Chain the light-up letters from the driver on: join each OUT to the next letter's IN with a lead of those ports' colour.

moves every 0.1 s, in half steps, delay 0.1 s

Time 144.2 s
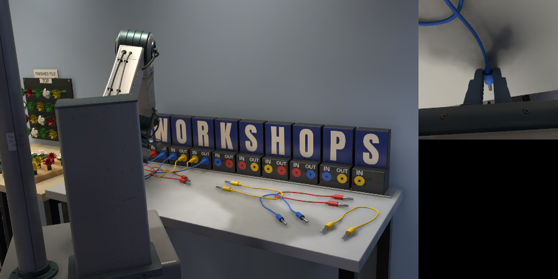C513 R423616606466589469568500427013e449503559

R549454511499582502500
R558464512499584502500e517458446
R564476512500584500500e510464452
R568486512500584500500
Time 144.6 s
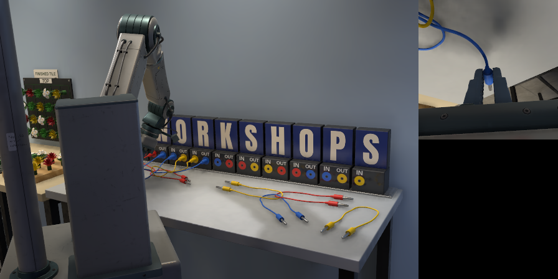C513 R432606607454588490522500402013e453494548

R572492514500584500500
R574496514500584500500
R575498512500586500500
R575500512500586500500
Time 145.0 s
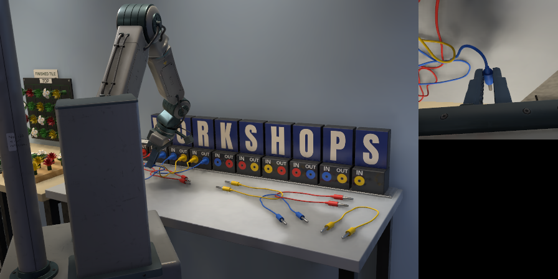C513 R446604610456588517464500407013e455489540

R577504511500584500500
R577506513500584500500
R578506514500584500500
R578506514500584500500
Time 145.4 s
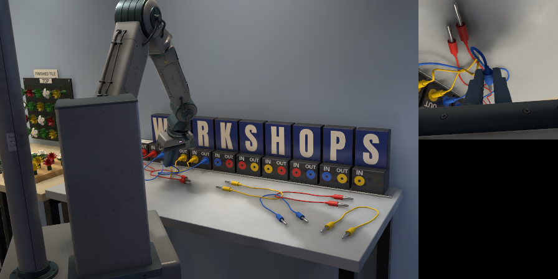C513 R462605613474588539417500444013e456486535

R580508515500586500500
R578510516500586500500
R574512519500582500500
R569516521500578500500
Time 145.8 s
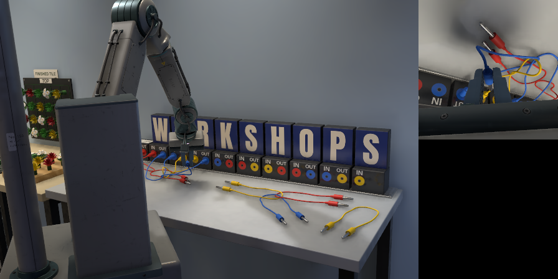C513 R478606615500588547400500500013e453486536

R559518524499568502500
R548516525500554500500
R535512525500536500500
R524512520500520500500
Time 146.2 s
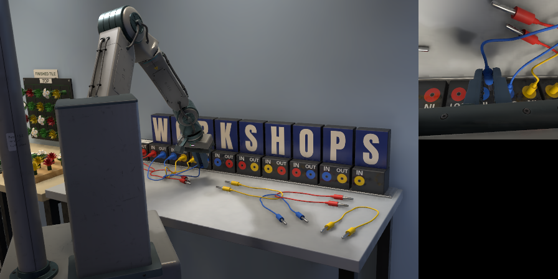C513 R490609620521588542411500546013e441492548

R515508512500510500500
hold
hold
hold
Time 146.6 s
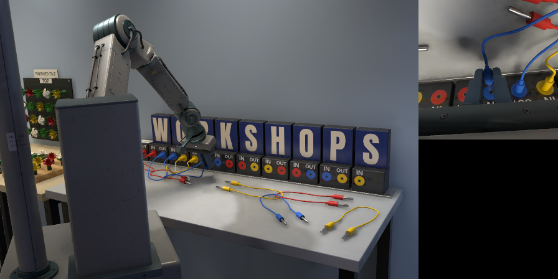C513 R494611623525588539416500555013e437496553

hold
R504500506
R509500510500498500500e494510510
R513500516e494514515
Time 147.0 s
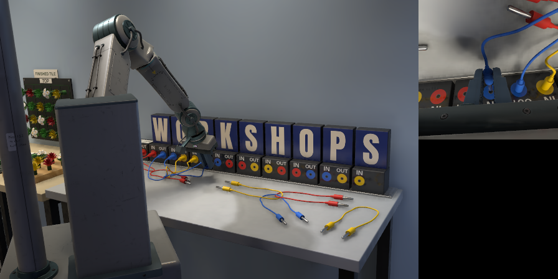C513 R494611623525588540416500554013e437496553

R512500520e496514516
R513500520e500516515
R515500521e500516515
R515498523e503514514
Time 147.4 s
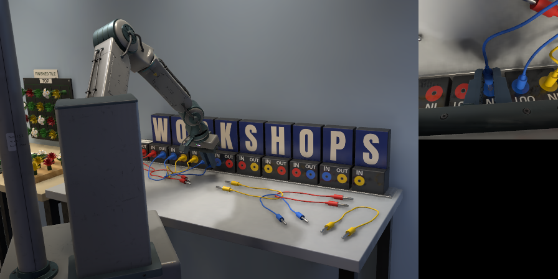C513 R496611627525588539416500554013e436499556

R512498518e502512512
R512498518501500498500e503512510
R514498519e505510509
R514498519
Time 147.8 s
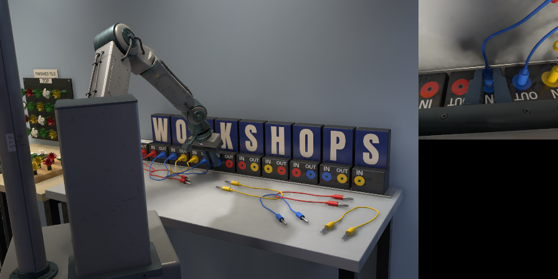C513 R498611630525589539416500554013e436502558

R516498524
R519498527
R518498524
R514498519
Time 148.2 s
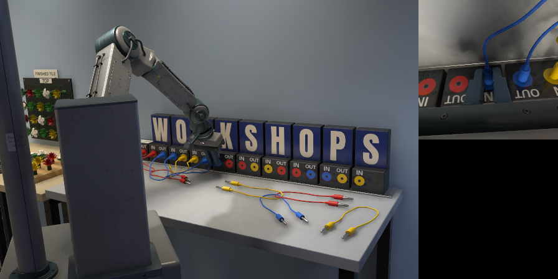C513 R499611632524589538415500553013e436504560

hold
hold
R506498507
R501498498
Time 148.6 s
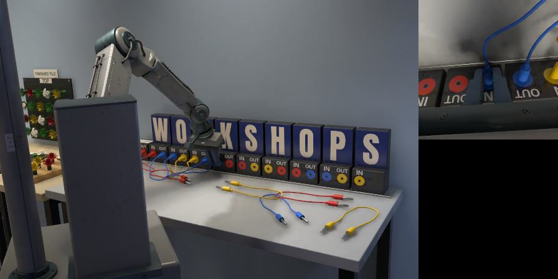C513 R499611632524589538415500553013e436504561

R500498496
hold
R500496496
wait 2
R501498498
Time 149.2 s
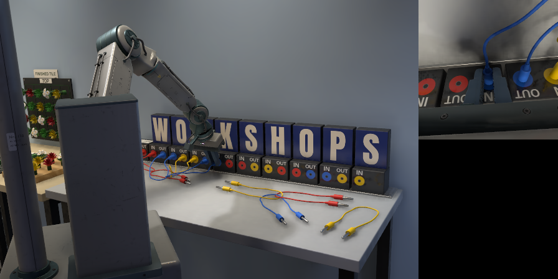C513 R499611632525588539415500553013e437503559

hold
R501498498500500500500
hold
R500500500
hold
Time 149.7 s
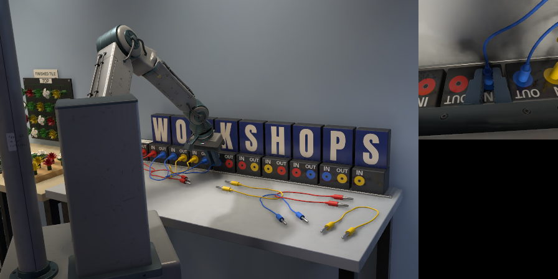C513 R499611632525589539415500553013e437503559

hold
hold
R500500500500500500525
hold
hold
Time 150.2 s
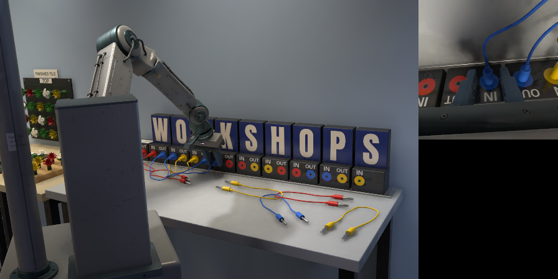C513 R499611632525588539415500553038e437503559

hold
R497496497500502500500
R486478486500510500500
R475462477500522500500
R467464474497548501500
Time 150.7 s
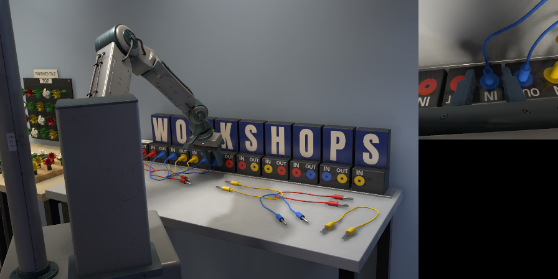C513 R499610631526589539417500556038e435502559

R465480475497574501500
R461488480496588500500
R459488479498592499500e358614532
R459492479498594499500
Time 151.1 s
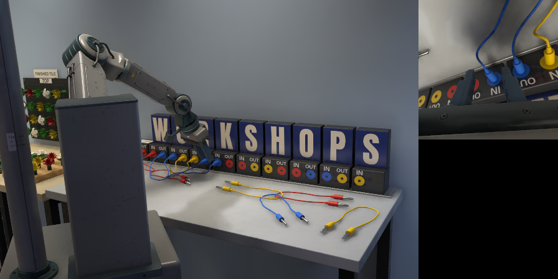C513 R491604626539589524448500585038e409511561

R455498482498594499500
R453500483497592501500
R451500483497592501500
R449502482499592502500e500566526
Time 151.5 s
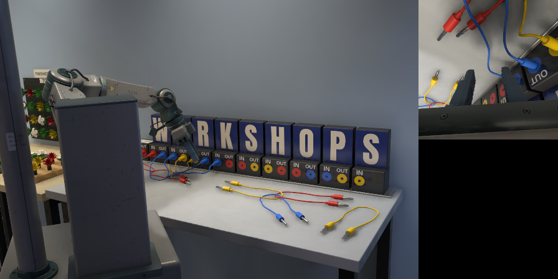C513 R482602623546589496509500600038e393532566

R448504486500590500500e513554527
R451506489500582500500e521538523
R459504490499570502500e525522519
R469504492499552502500
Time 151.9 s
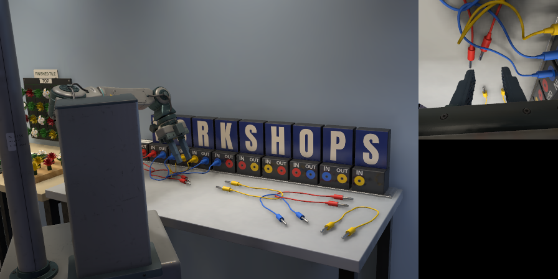C513 R471603620535589471565500576038e394542571

R476504495499534502500
R486502499500516500500
hold
hold
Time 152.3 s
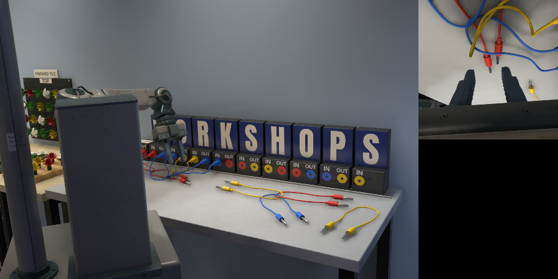C513 R466604619525589462583500556038e397544573

hold
R506510490500498500482
R511520478498496499500
R517536468498492499500
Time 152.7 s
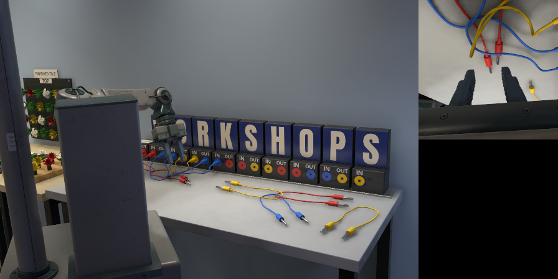C513 R467605618526589463583500556038e396545572

R520548465498490499500
R516552470498492499500
R510546480498494499500
R504534491e493522502
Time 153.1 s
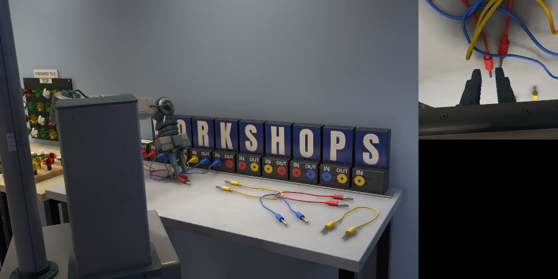C513 R470613612528588463579500561020e393547572

R503524497
hold
R500504500
hold
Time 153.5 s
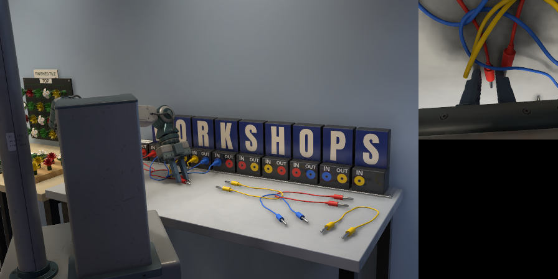C513 R471619611529588463579501562020e392550572

R500500500500500500480
hold
hold
hold
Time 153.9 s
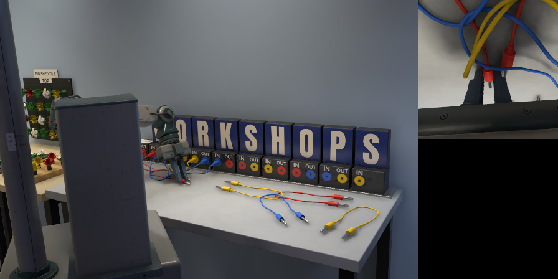C513 R471618611529588463579500562013e392550572

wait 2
R508482490500496500500
R519464484500486500500
R530454479497462497500
R537460482495438491500
R541468484496424490500e455464463
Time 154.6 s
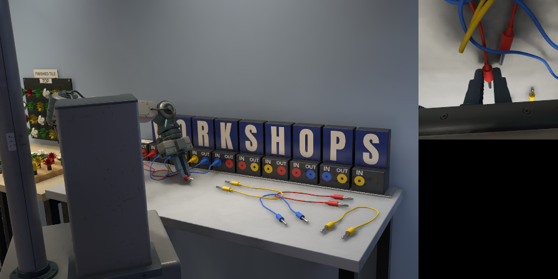C513 R474613608533588466571501570013e391546570

R546474488497418490500e465460464
R551482490497418490500e477446465
R550488494498418488500
R548494498500418489500
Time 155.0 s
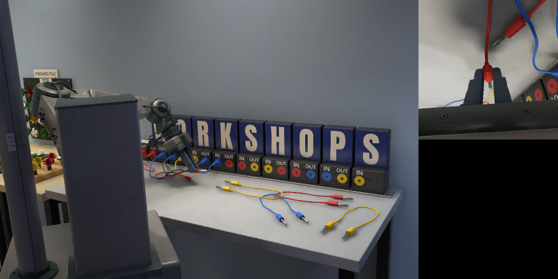C513 R483607606552584487524500597013e384537563

R547498501502418490500
R540500507504430491500
R532500511504444491500
R525502512503452493500
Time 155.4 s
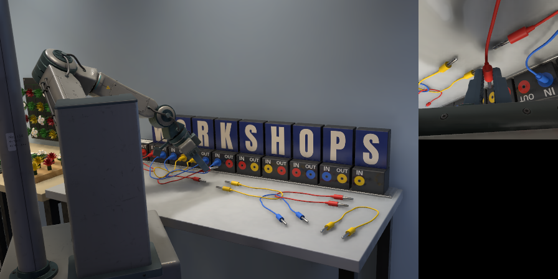C513 R493607606557580518470500596013e395513556

R525502514504456495500
R524498516504458495500
R520496519505458493500e655446456
R513500520505458493500e631468462
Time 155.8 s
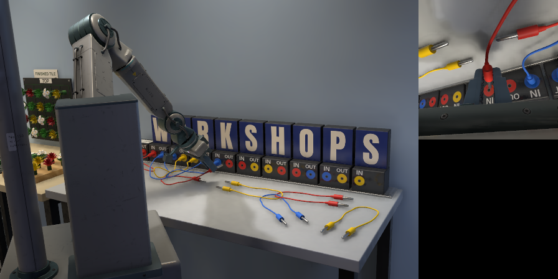C513 R498608608552578535443501582013e426494549

R516504526506456496500e620486468
R517508528505456498500e614498472
R516510526504466500500
R515510523503480499500
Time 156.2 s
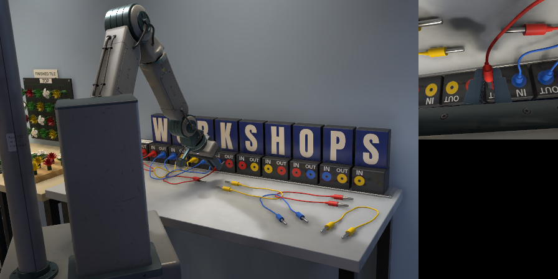C513 R501609613541575552421501561013e450490543

R507510514
R502508505500498500500
R500502500
hold
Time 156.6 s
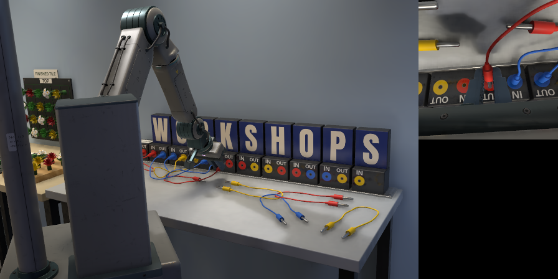C513 R503611616537574556416501554013e458491542

hold
R503502508499500502500
R507502514497500501500
R509502514
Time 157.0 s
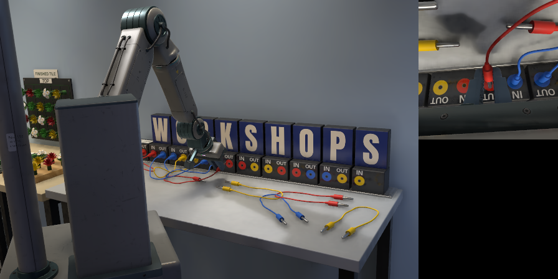C513 R503611616536574556416500554013e458492542

R507500514
R508500512
R509500514
R508500512
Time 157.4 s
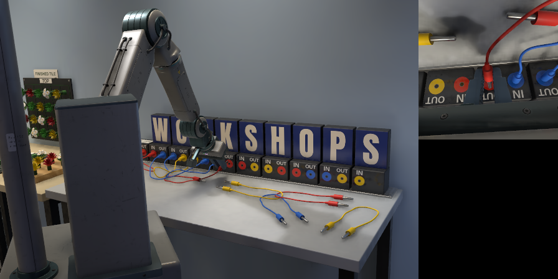C513 R505611619536575556416501554013e459493544

R507498509
hold
R505498504502500501500
hold
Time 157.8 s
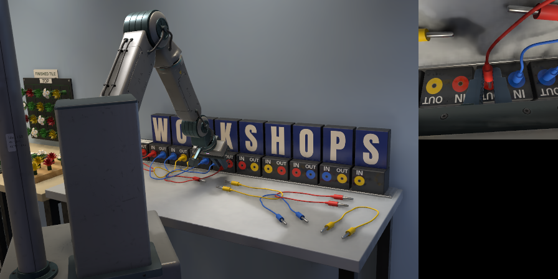C513 R506611620536575555416501554013e459494545

hold
R498498495
R493500486
R487502480500500500500
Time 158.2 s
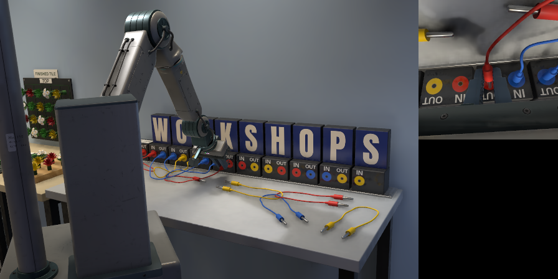C513 R506611620536575556416500554013e460493544

R487500480
R491500486
hold
hold
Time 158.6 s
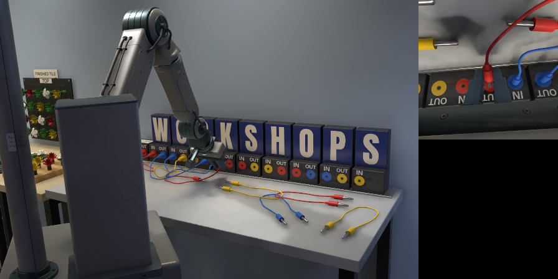C513 R504611617536575556416500554013e459492543

hold
R506498511
R513496522497500501500
R515498523
R510500517
